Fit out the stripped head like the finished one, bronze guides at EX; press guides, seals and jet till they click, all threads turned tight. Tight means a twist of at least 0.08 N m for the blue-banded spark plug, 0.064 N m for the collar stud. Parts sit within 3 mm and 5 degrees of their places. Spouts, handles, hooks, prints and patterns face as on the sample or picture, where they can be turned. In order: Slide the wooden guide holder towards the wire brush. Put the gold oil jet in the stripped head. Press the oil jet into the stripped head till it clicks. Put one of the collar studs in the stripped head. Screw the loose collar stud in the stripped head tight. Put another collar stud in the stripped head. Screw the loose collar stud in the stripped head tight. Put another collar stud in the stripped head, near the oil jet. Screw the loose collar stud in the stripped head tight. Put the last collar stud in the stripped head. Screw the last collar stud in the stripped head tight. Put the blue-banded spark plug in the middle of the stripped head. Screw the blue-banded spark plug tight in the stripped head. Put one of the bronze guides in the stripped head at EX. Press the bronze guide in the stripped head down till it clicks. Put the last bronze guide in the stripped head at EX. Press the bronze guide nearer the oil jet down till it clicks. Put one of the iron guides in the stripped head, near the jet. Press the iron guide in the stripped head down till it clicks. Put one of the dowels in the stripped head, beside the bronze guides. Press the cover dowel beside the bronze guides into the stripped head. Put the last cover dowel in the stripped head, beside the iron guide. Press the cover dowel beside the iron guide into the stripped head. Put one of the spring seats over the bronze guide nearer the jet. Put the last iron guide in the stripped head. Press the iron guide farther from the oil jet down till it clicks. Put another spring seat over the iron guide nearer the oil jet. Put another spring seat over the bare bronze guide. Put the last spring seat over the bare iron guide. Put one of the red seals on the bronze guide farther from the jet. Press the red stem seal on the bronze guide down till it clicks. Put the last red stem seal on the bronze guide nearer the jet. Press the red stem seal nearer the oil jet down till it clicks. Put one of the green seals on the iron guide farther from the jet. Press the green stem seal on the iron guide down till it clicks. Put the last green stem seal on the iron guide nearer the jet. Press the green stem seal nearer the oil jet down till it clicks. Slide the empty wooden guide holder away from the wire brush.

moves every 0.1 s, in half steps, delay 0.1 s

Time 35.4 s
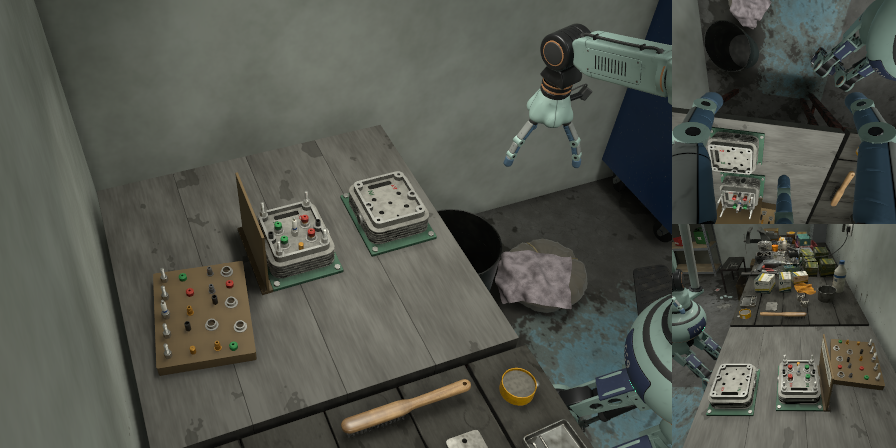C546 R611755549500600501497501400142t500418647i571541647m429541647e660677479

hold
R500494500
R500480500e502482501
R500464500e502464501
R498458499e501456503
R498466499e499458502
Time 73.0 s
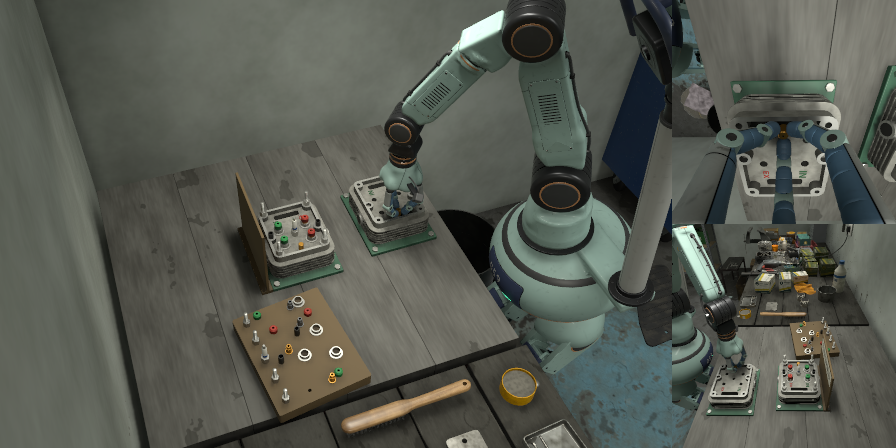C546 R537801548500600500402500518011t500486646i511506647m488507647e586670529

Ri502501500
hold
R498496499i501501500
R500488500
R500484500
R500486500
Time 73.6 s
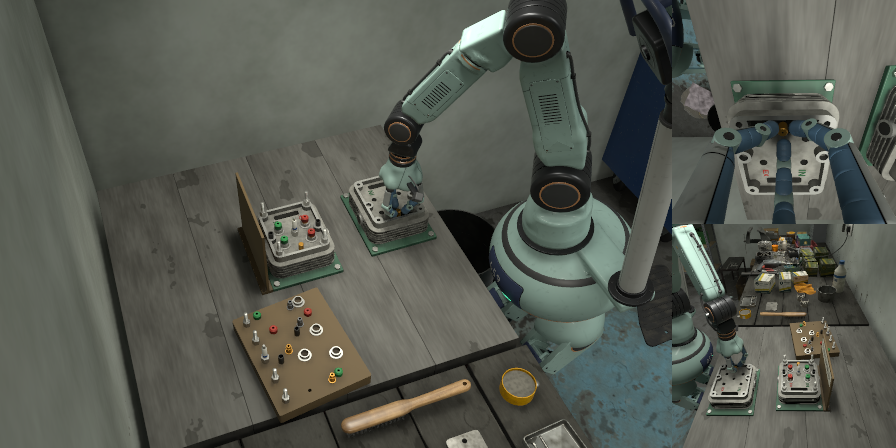C546 R537800548500600500402500518015t500484646i514508647m486508647e587669529

R500490500
hold
hold
Rt500504500i495498500m505497500
hold
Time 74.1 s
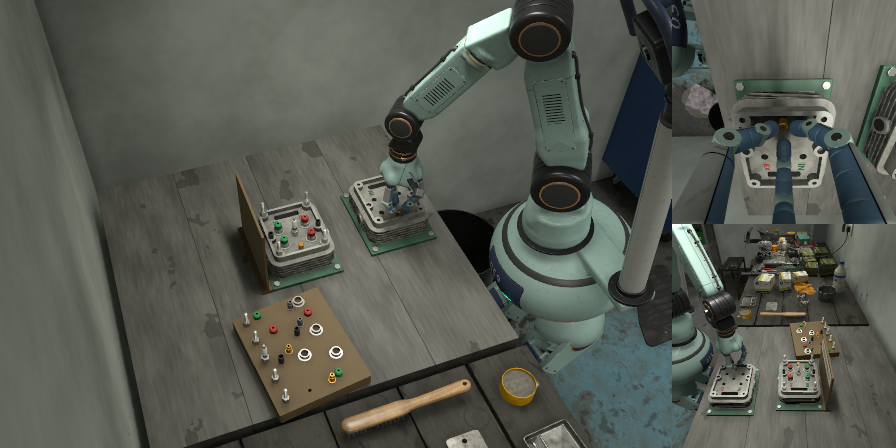C546 R537798548500600500402500518015t500484646i514508647m486508647e589669529

Rt500505500i495497500
Rt500505500i495497499m505497499
Rt500504500i495497500m505497500
Rt500505500
Rt500505500i496498500m504498500
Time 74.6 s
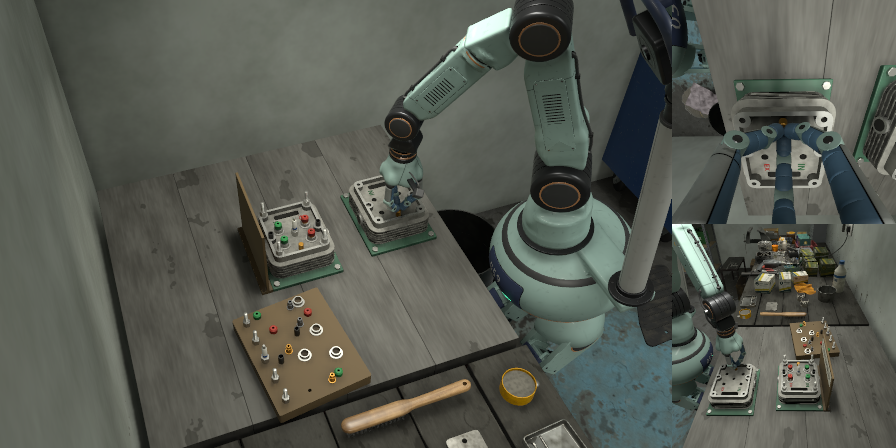C546 R537798548500600500402500518001t500491647i507504647m493504647e589669529

R502506501t500504498i495497497m506497497
R502514501t500505497i493496496m507496496
R500516500t500505497m507496496
R498516499
R500520500t500510496i488493494m512493493
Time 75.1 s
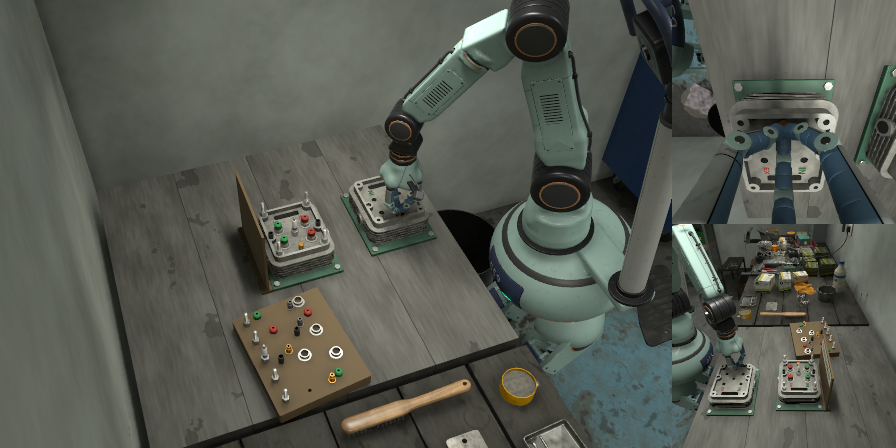C546 R537799549500600500402500518000t500492647i506503647m494503647e588669529

R502524501t500514493i482490489m518490489
R502528501t500515492i481490488m519490488
R502532501
R502534501
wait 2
R500506496
R494482487499498497500i482490488
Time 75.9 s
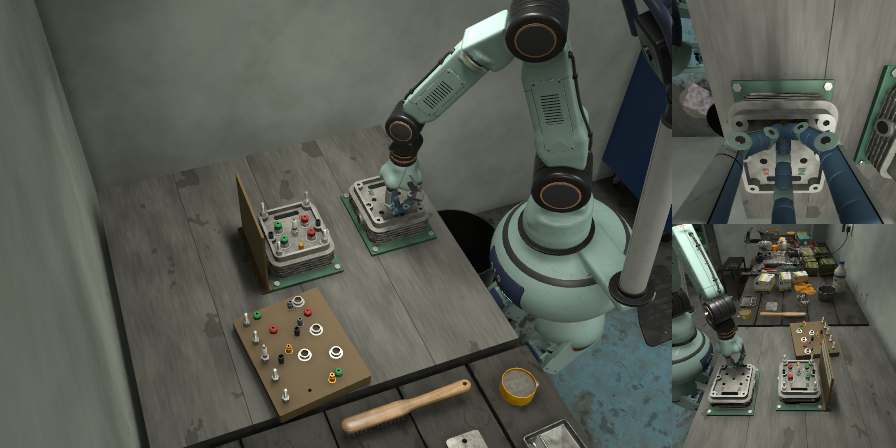C546 R537800548499600500402499518000t500494646i506503647m494503647e587669529

R480468460499494497500t500507495i489494492m512494491
R465466430500488500500t500495499i503501498m498502497
R454478415500480500500t500486500i512507500m488507499
R450492409500474500500t500486500i513507500m488508500
R449500406500472500500t500490501i510506501
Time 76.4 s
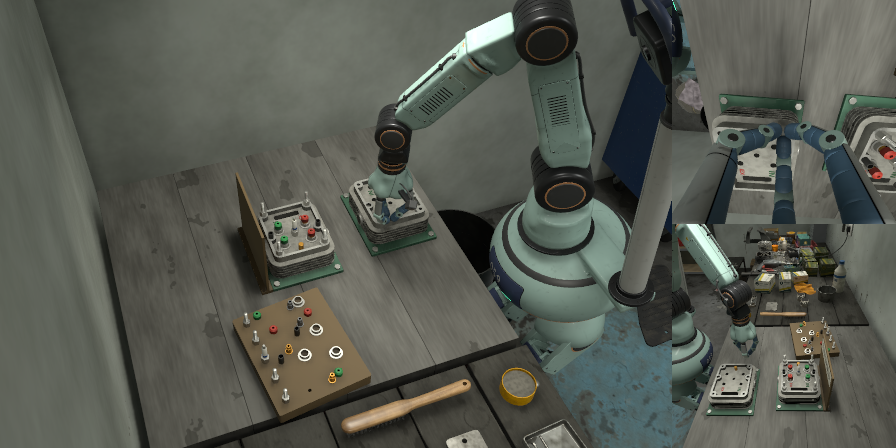C546 R529793533501600501400501506011t500485646i511506646m489506645e590669526

R452502405497470501500m495503501
R452502405497470501500
R449502406497472501500
R449502406498472499500
R452502405498472499500
